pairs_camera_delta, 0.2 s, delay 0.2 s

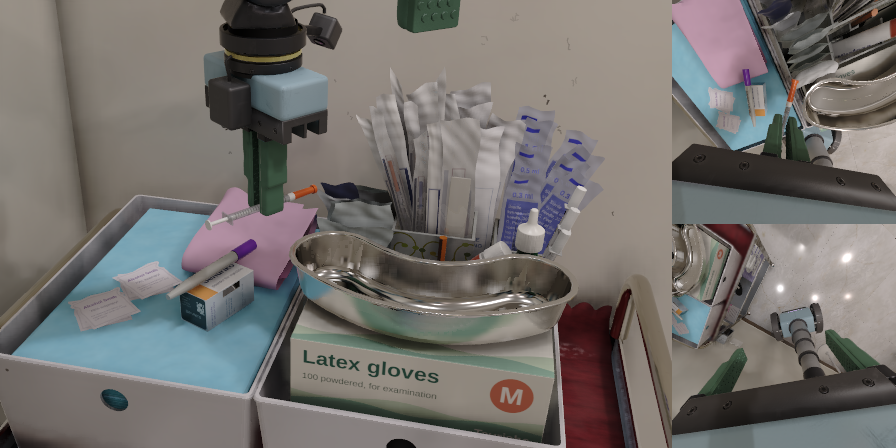R 64 -53 217, -3 88 47, 55 41 -73, 110. L -63 -24 696, -3 88 47, 66 37 -65, 7. Camera 1400, 3 -88 -47

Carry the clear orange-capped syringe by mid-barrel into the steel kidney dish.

R: position x=+0 y=+0 z=+0 | L: position x=+47 y=+5 z=-25 rotation rx=-0.4 ry=+14.7 rz=+7.9 grip=-2
